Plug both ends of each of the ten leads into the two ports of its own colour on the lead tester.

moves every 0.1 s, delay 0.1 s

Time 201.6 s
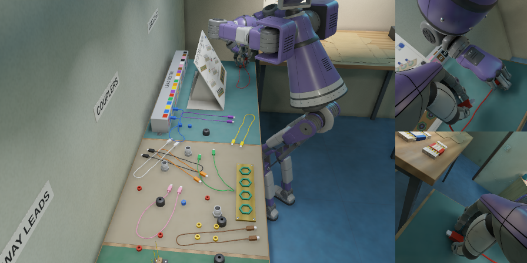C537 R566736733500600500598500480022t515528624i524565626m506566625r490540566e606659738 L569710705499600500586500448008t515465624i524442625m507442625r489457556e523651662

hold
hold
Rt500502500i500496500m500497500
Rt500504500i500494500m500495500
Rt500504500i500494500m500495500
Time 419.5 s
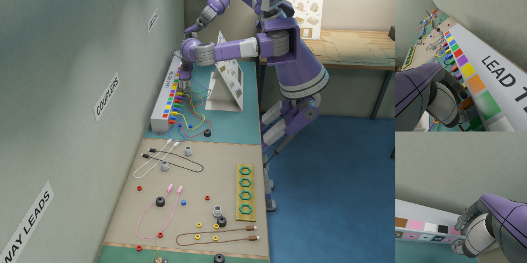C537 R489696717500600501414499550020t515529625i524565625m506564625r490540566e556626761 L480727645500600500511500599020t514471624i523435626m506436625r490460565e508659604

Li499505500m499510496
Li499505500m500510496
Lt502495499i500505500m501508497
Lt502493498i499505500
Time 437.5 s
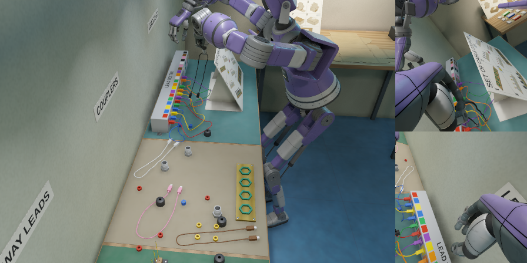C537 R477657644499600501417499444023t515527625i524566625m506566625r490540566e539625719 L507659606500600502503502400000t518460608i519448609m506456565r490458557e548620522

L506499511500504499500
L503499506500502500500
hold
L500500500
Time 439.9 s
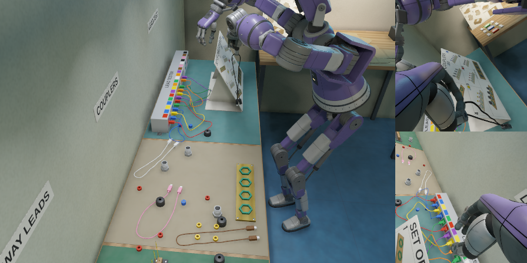C537 R510657636499600500417499444023t515527625i524566625m506566625r490540566e572625711 L541658601501600502499502400000t518460608i519448609m506456565r490458557e579620516

L500500500
hold
L500500500
hold
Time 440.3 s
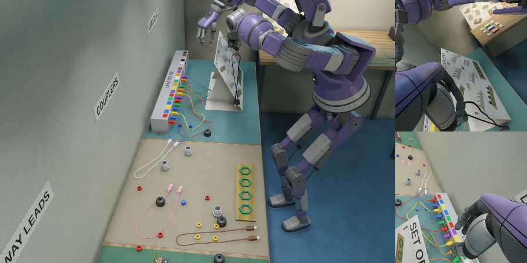C537 R510657636499600500417499444023t515527625i524566625m506566625r490540566e572625711 L541658601501600502499502400000t518460608i519448609m506456565r490458557e579620516

L500501499
L500503497
L501507492
L501509487
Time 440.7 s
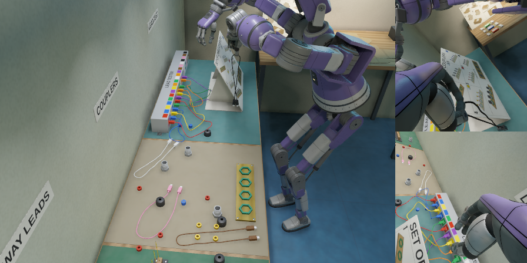C537 R510657636499600500417499444023t515527625i524566625m506566625r490540566e572625711 L541660600501600502499502400000t518460608i519448609m506456565r490458557e580621515

L500512482
L500514477
L500516471
L500518465e516510478
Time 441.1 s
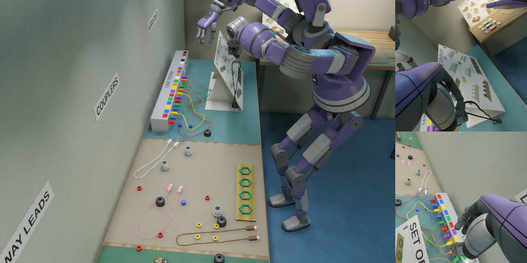C537 R510657636499600500417499444023t515527625i524566625m506566625r490540566e572625711 L541665591501600503499503400000t518460608i519448609m506456565r490458557e583625508

L500520459
L500521455
L500523452
L499522450
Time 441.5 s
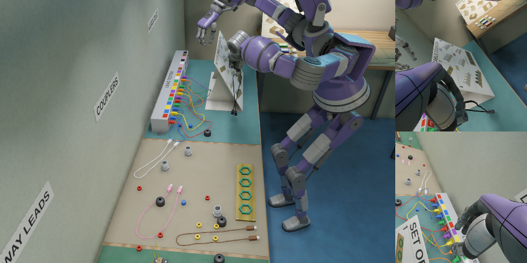C537 R510657636499600500417499444023t515527625i524566625m506566625r490540566e572625711 L541674573501600503499503400000t518460608i519448609m506456565r490458557e591632498

L499523451e522514481
L499524452e521510484
L499526453
L499528455
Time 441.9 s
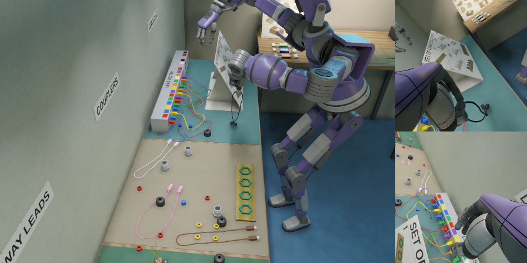C537 R510657636499600500417499444023t515527625i524566625m506566625r490540566e572625711 L541684553500600503499503400000t518460608i519448609m506456565r490458557e600637491

L499532457
L499534459
L500537462
L500539465e506513497
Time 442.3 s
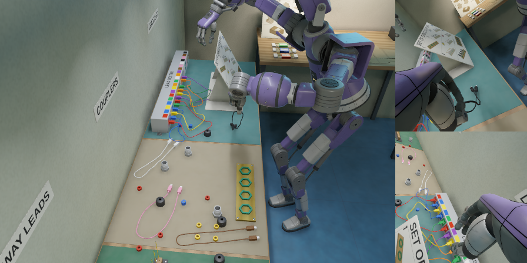C537 R510657636499600500417499444023t515527625i524566625m506566625r490540566e572625711 L540698536501600503499503400000t518460608i519448609m506456565r490458557e605645488

L499541468e503513499
L499542472e502514500
L500542477
L500542480
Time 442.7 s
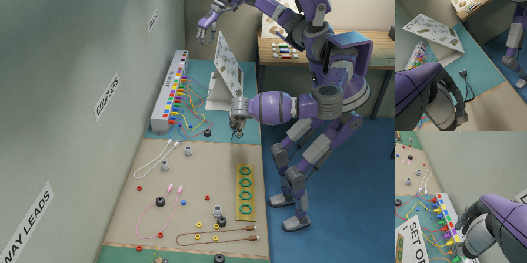C537 R510658636499600500417499444023t515527625i524566625m506566625r490540566e572625711 L540715524501600503499503400000t518460608i519448609m506456565r490458557e606651488

L499539484
L499537488
L499532491
L500527494e495509505
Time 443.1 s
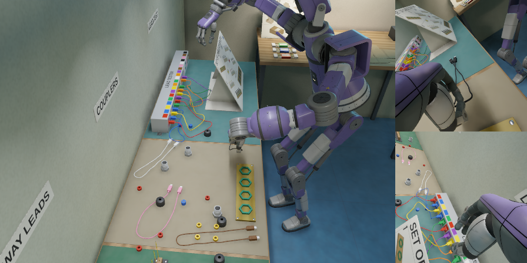C537 R510657636499600500417499444023t515527625i524566625m506566625r490540566e572625711 L540730518501600503499503400000t518460608i519448609m506456565r490458557e604658490

L501523496
L500517498
L500513500
L500508500
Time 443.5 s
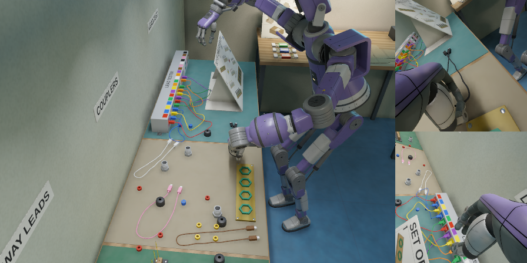C537 R510657636499600500417499444023t515527625i524566625m506566625r490540566e572625711 L540738517501600503499503400000t518460608i519448609m506456565r490458557e602661492

L500505500
hold
hold
hold
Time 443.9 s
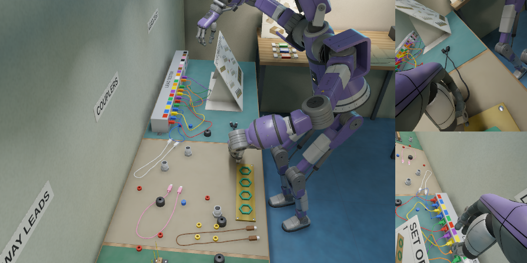C537 R510657636499600500417499444023t515527625i524566625m506566625r490540566e572625711 L540739517501600502499502400000t518460608i519448609m506456565r490458557e602662492

Lt500495497i501504497r500500501
Lt500500498i500498498m500500502r500501504
Lt500506499i499492499m500500505r500501505
Lt500509499i499490499r500501506
Lm500500503r500501505
Lm500500502r500501504
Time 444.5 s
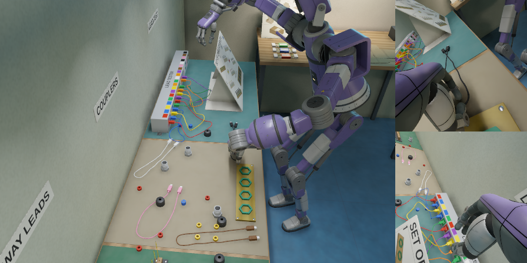C537 R510657636499600500417499444023t515527625i524566625m506566625r490540566e572625711 L540739517501600502499502400005t518468606i518438607m506456569r490459564e602662492

Lm500500502
Lm500500502
R502500500500502500500 L500497500m500500502
R506500501500506500500 L500493500m500500502
R512500503500512500500e503505504 L500486500m500500502
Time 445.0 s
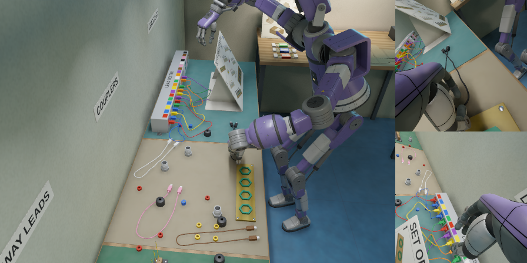C537 R510657636499600500416499445023t515527625i524566625m506566625r490540566e572625711 L540738517501600502499502400007t518469606i518437607m506456572r490460566e602662491

R520500505500520500500e504506505 L500478500
R524500506500525500500e502505503 L500472501499504501500
R526499506500527500500 L501470504499511501500m500500501
R523500506500524500500 L503477507498519501500
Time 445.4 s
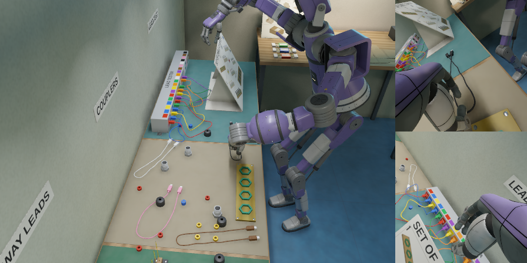C537 R518657638499600501404499471023t515527625i524566625m506566625r490540566e573627712 L540729517500600501495501400007t518469606i518437607m506456573r490460566e603657490

R516500504500516500500 L503489509497527502500
R509500502500510500500 L504498511497532502500e481495511
L503501512497534502500e480496513
L504501511497534501500e479497514
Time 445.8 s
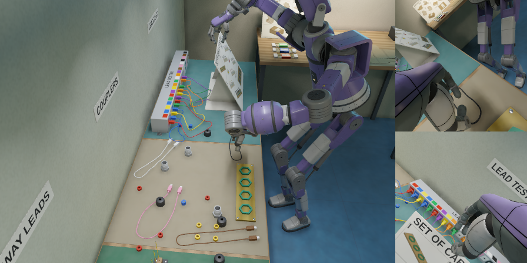C537 R524657640498600501400498493023t515527625i524566625m506566625r490540566e573625712 L542725521497600498458497410007t518469606i518437607m506456574r490460566e596655494

L504501511498533500500e480499515
L504501511499533499500e481499515
L504501511499533499500e481499515
L503501511500533498500e482500516
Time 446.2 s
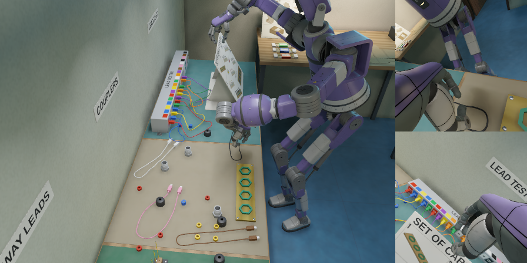C537 R524657640499600501400499493023t515527625i524566625m506566625r490540566e573625712 L543725526496600498421495439007t518469606i518437607m506456574r490460566e589654499

L503500511500533497500e482500517
L503505511500531496500e483502518
L503511511500530495500e483505520
L503516508500522495500e487507517
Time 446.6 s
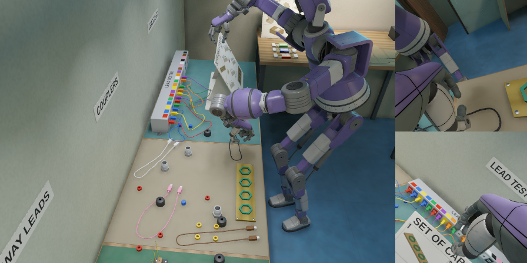C537 R524657640498600501400499493023t515527625i524566625m506566625r490540566e573625712 L545726530499600500402499481007t518469606i518437607m506456574r490460566e582655507

L501515504500511498500
L500511501
hold
hold
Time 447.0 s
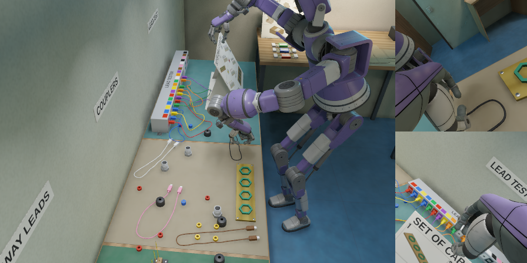C537 R524657640499600501400499493023t515527625i524566625m506566625r490540566e573625712 L545732532502600500400502496007t518469606i518437607m506456574r490460566e580657510

L500500500
hold
L500501499500498500500
L500503499500496500500
L499506500500491500500
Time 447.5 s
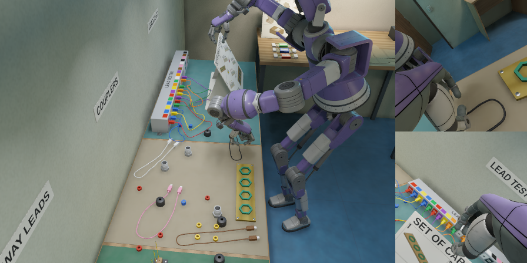C537 R524657640499600501400499493023t515527625i524566625m506566625r490540566e573625712 L545732531502600500400502494007t518469606i518437607m506456574r490460566e580658509

L498510500500486501500
L498513499500484501500
L499515498500486501500
L499514499500490501500
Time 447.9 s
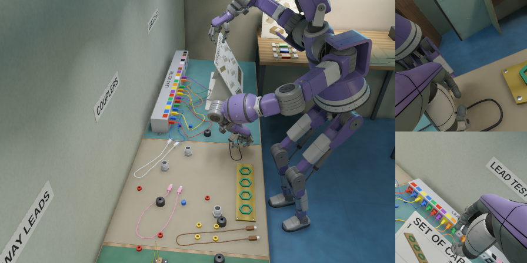C537 R524657640499600501400499493023t515527625i524566625m506566625r490540566e573625712 L544737531501600500403501476007t518469606i518437607m506456574r490460566e582661509

L499512500500495501500
L499510500
L500507500
L500504500
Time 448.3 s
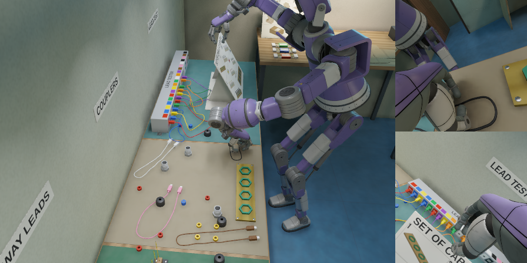C537 R524657640499600501400499493023t515527625i524566625m506566625r490540566e573625712 L544741531500600500405500469007t518469606i518437607m506456574r490460566e582664510

Li500500501
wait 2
Lt500495501i500504501
hold
Lt500496500
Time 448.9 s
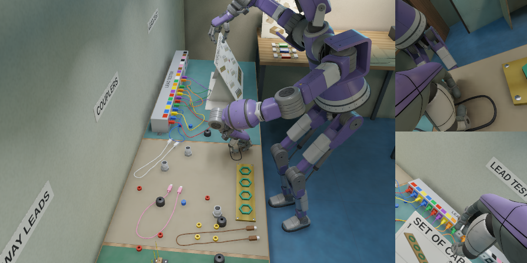C537 R524657640499600501400499493023t515527625i524566625m506566625r490540566e573625712 L544741531501600500405500469005t518467606i518438608m506456574r490460566e582664510

Lt500498500i501505500
hold
Lt500499500i501505500
Lt500498500i500504501
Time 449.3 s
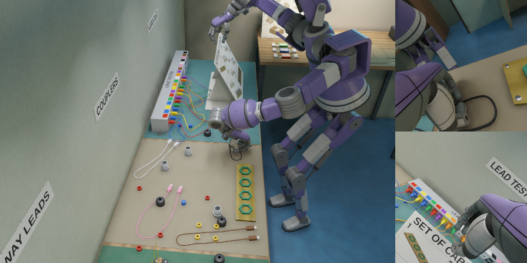C537 R524657640499600501400499493023t515527625i524566625m506566625r490540566e573625712 L544741531500600500405500469000t518464606i519443607m506456574r490460566e582664510

Li500504501
Lt500497500i500504500
Lt500496500
Li500503500
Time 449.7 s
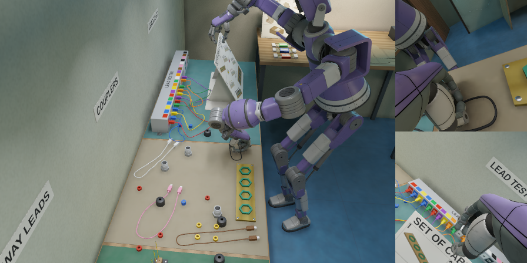C537 R525657640498600501400499493023t515527625i524566625m506566625r490540566e573625712 L544741531500600500405500469000t518461607i519447608m506456574r490460566e582664510

Lt500496500i501504500
Lt500496500
Lt500498499i500502499
L500503500t500497497i500503498m500500499r500500499
Lt500495496i500505497m500500497r500500497
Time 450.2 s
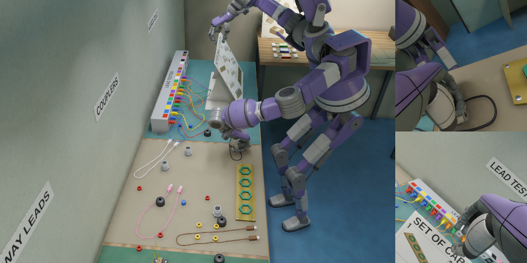C537 R524657640498600501400499493023t515527625i524566625m506566625r490540566e573625712 L544741531500600500405500469000t518460607i519447608m506456574r490460566e582664510

L500502500t500495497i501505498
L500499500m500500497r500500497
L500495500m500500497r500500497
L500490499m500500497
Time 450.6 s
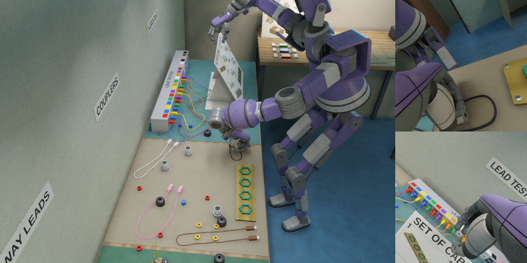C537 R524657640499600501400499493023t515527625i524566625m506566625r490540566e573625712 L544741531500600500405500469000t518460607i519447608m507456571r490460563e582663509

L500491493m500500497r500500497
L501497483m500500497e503495495
L501503476m500500497r500499498e503497496
L501504475m500500497r500499498
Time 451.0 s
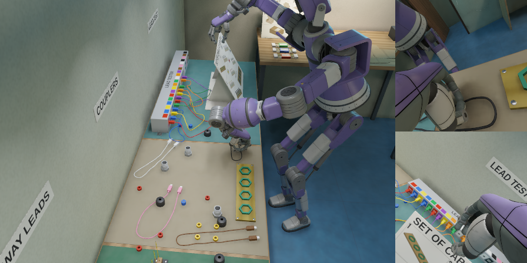C537 R524657640498600501400499493023t515527625i524566625m506566625r490540566e573625712 L544739527500600500405500469000t518460607i519448608m507456567r490460559e583662507

L500504480
L500503487r500499499
L500502493500500500500
hold
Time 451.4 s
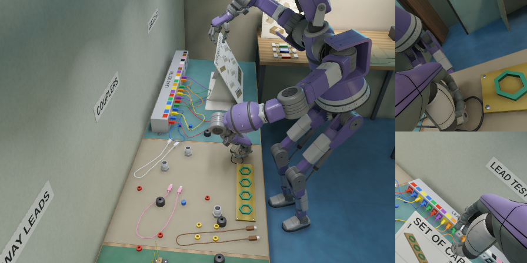C537 R524657640499600501400499493023t515527625i524566625m506566625r490540566e573625712 L544740520500600500405500469000t518460607i519448608m507456565r490458558e584662507

Lr500499500
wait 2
Lt500496497i500503498m500500501
Lt500501498i500498499m500500504r500501503
Lt500506500i499492500m500502505r500501505
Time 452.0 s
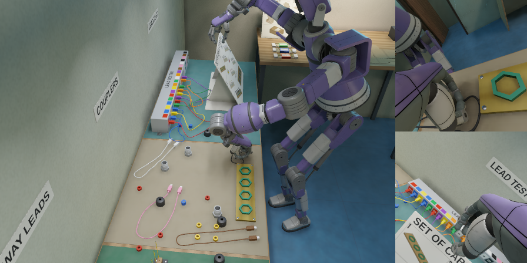C537 R524657640499600501400499493023t515527625i524566625m506566625r490540566e573625712 L544740519500600500405500469000t518461607i519447608m507456566r490458558e584662507

Lt500508500i499490500m500501508r500501505
Lr500501505
Lm500499504r500501504
hold
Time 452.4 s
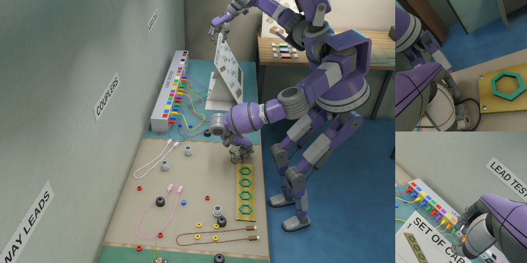C537 R524657640499600501400499493023t515527625i524566625m506566625r490540566e573625712 L544740519500600500405500469006t518468607i518437608m507457573r490459565e584662507

hold
L500497500
L500493500
L500484500
L500475500
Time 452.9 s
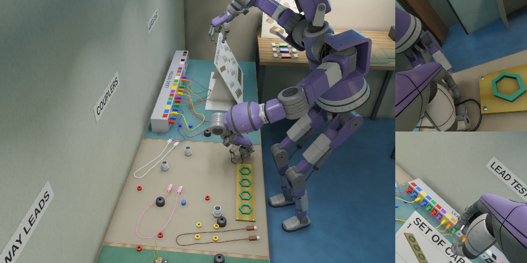C537 R524657640499600501400499493023t515527625i524566625m506566625r490540566e573625712 L545738519500600500405500469006t518468607i518437608m507457574r490460566e584661506

L500463500
L500454500500500499500e504475490
L500446500e503471491
L500442500500500498500e504472493
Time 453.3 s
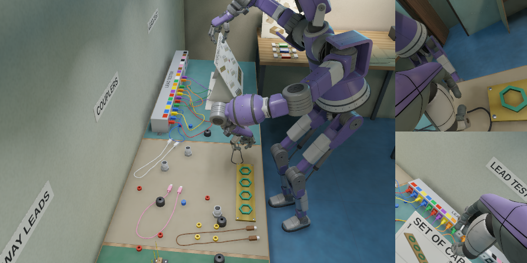C537 R524657640499600501400499493023t515527625i524566625m506566625r490540566e573625712 L544722519500600500405500469006t518468607i518437608m507456574r490460566e586651501

L500447500e504477495
L500463500e500481499
L500477500e499486500
L500491500e498493501
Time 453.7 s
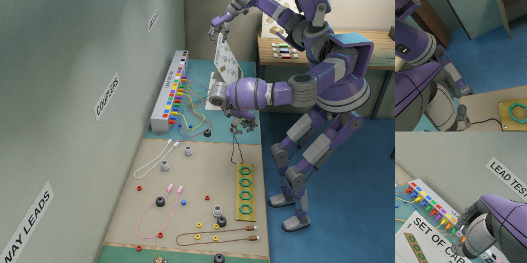C537 R524657640498600501400499493023t515527625i524566625m506566625r490540566e573625712 L544703519502600500405501469006t518468607i518437608m507456574r490460566e587643500

hold
hold
L500500500
Lt500501501i500499502m499500501
Lt500508509i499490511m499499512
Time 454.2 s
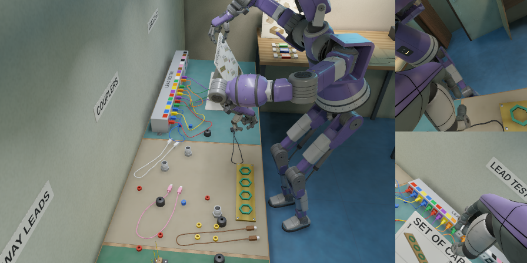C537 R524657640499600501400499493023t515527625i524566625m506566625r490540566e573625712 L545702519502600500405502469007t518469607i518437608m506457574r490460566e587642500

Lt500522517i499476517m498487534
Lt498536516i502465514m498456548
Lt500534508i505468505m501442538
Lt498523499i506482499m502451517
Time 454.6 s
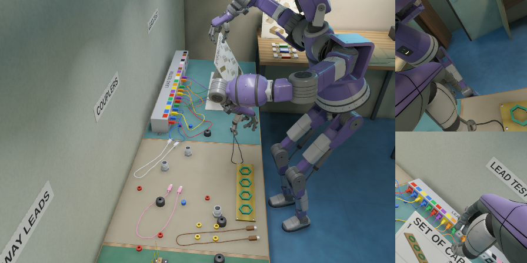C537 R524657640499600501400499493023t515527625i524566625m506566625r490540566e573625712 L544702519502600500405502469077t517502625i519401626m504420624r490460566e587642500

Li505493499m502473502
Lt498504499
hold
hold
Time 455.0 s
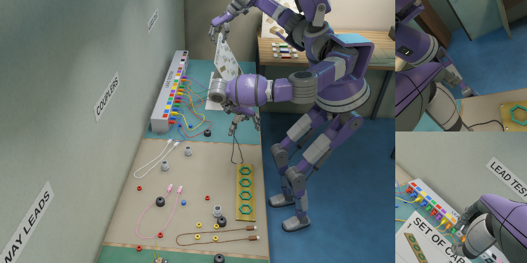C537 R524657640499600501400499493023t515527625i524566625m506566625r490540566e573625712 L544702519502600500405502469096t515512623i524395625m506394626r490460566e587642500

hold
hold
R501500494500495500500 L500501504500495499500t500492502i500503501m500504500
R502500487500488500500 L499503508500488499500t500487502i500509501m500509500
R502500477501479500500 L499506515501479500500t500485501i500511500m500512499
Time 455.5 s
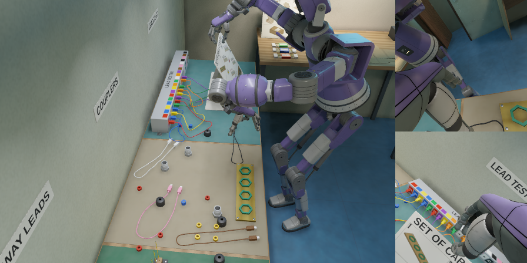C537 R525657638499600501401499488023t515527625i524566625m506566625r490540566e572625712 L544702520503600500406503465096t515509624i524398625m506395626r490460566e587643500

R503500469500472500500 L500507520500472501500t500489500m500511500
R504500464500468500500 L500508523500468500500t500491499i500503498m500512500e512504490
R504500466500469500500 L499508523501467500500t500489500i500505499m500512500e513503489
R503500473500475500500 L499508524501466500500t500487500i500511500m500512500e517503487
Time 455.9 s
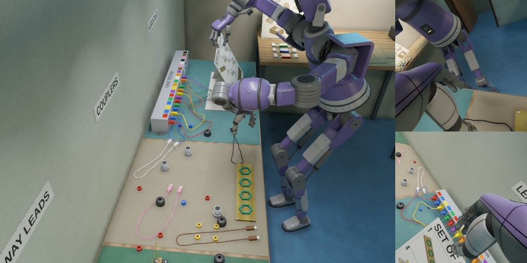C537 R526657625498600501413499451023t515527625i524566625m506566625r490540566e568625708 L544705528502600501427502432069t515493624i524408625m506411625r490460566e592645496

R502500481499484500500 L500509524500466500500t500488500i500512500m500512500e519504486
R501500490499492500500 L500508525500466500500t500490500i500512500m500512500e521503486
L500508525501466500500t500491500i500512500m500512500e520502487
L499508524501466501500t500491500i500512500m500510500e519501488
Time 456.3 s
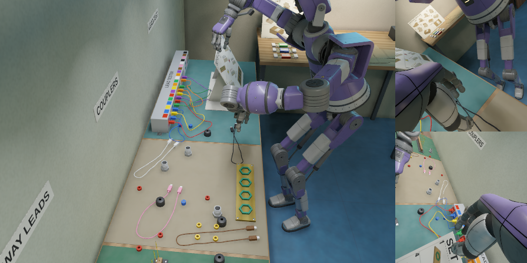C537 R526657619498600500425499434023t515527625i524566625m506566625r490540566e566624706 L544709539502600501467502406040t515480625i524422625m506426625r490460566e599646491

L499508524501466501500t500498500i500507500m500505500e519500489
L499508524501466501500t500497500i500506500m500503500e518498490
L500508525500465501500t500497499i500502499m500502499
L500509524500466500500t500493498i500503499m500504499r500500497
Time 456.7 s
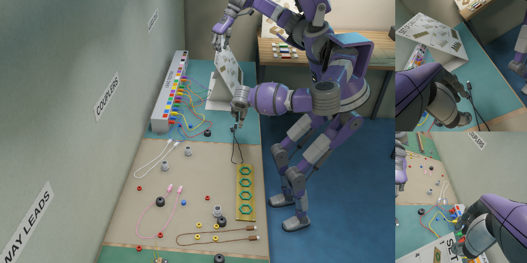C537 R526658619498600500425499434023t515527625i524566625m506566625r490540566e566625706 L544712548500600502514502401026t515474625i524433626m506433625r490460566e605645487

L499508525500466500500t500499500i500501500m500501500r500501500
L499507522500469501500t500497499i500503500m500502499r500500499
L500506522501472501500t500497500r500500497
L501506521501473500500t500502500i500500501m500499500r500500501e494508503
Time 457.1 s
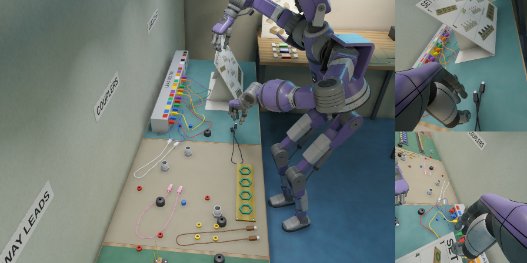C537 R526657619498600500425499434023t515527625i524566625m506566625r490540566e566625706 L543715558499600501556501417019t515470624i524435625m506436624r490460565e605641488

L500507521500471500500t500503501i500498500m500498501e494526503
L499508521500469500500i500498500e490533507
L498508523500467501500e482531513
L498509524500466501500e476529519
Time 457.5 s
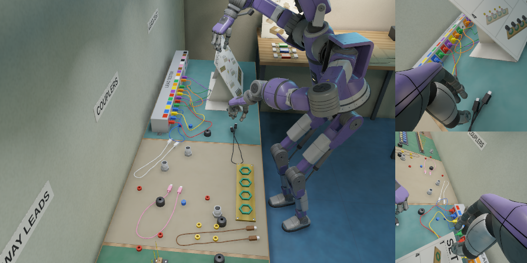C537 R526657619498600500425499434023t515527625i524566625m506566625r490540566e566625706 L544718567499600501584501446022t515472624i524434625m506435625r490460566e600652491

L498515522500469501500e474530524
L498518517500475501500e478528523
L499519511500485501500e486521516
L500514503
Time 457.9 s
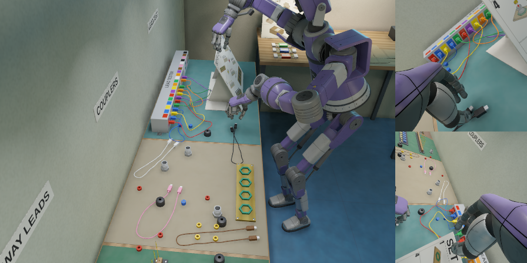C537 R526658619498600500425499434023t515527625i524566625m506566625r490540566e566625706 L543725575498600501599502483023t515472624i524434625m506434625r490460566e591663500

L500508500
L500503499500500500500
L500500500
hold
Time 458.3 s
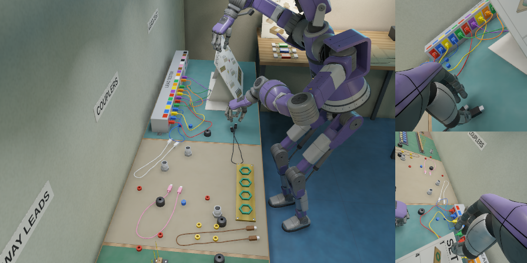C537 R526657619498600500425499434023t515527625i524566625m506566625r490540566e566625706 L543727575498600501599503485023t515472624i524434625m506434625r490460566e591664500

L500500501
L501503504500501499500
L502506508
L503511513500502498500
L503514515500503498500
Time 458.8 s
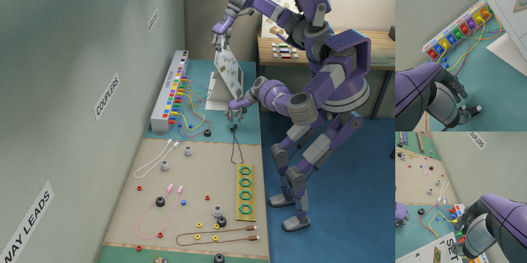C537 R526657619498600500425499434023t515527625i524566625m506566625r490540566e566625706 L544729577498600501599502484023t515472624i524434625m506434625r490460566e590666502

L502516511
L501515505
L500512499
L500509495
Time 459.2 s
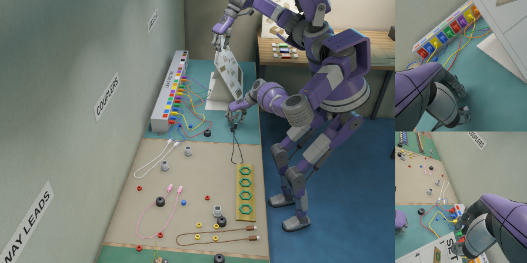C537 R526657619498600500425499434023t515527625i524566625m506566625r490540566e566625706 L544735581500600500598500481023t515472624i524434625m506434625r490460566e589670505

L499505492
L498501490e503494494
L498500489
L498500491t499500500
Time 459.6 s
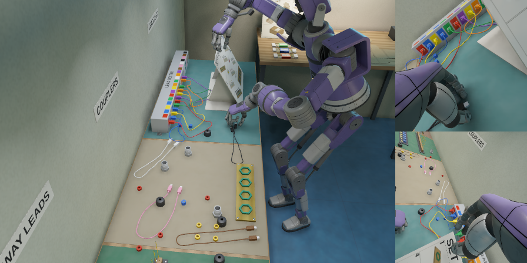C537 R526658619498600500425499434023t515527625i524566625m506566625r490540566e566625706 L544737578500600501598500481023t516472624i524434625m506434625r490460566e591669502

R500499500 L499499494
hold
hold
hold
